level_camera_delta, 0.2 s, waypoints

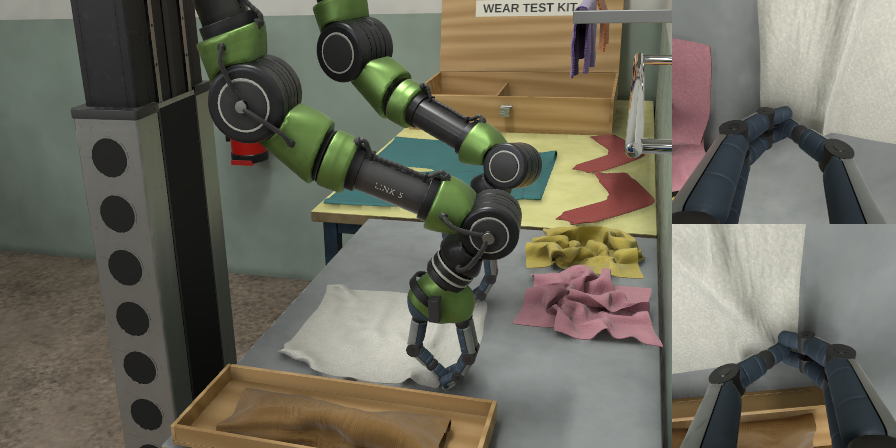R 122 591 1011, 4 100 -2, 95 -4 -32, 0, tips 0 -2 140, 12 3 143, -12 3 143. L 199 589 1264, 4 100 -1, -96 4 28, 0, tips 0 2 143, 12 0 145, -12 -1 146. Base. Camera 1405, -2 34 94, 100 5 0

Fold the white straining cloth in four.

R496502501500500499500t500510495i500492496m500491496 L498502501t500483490i500513493m500516491 B500500500
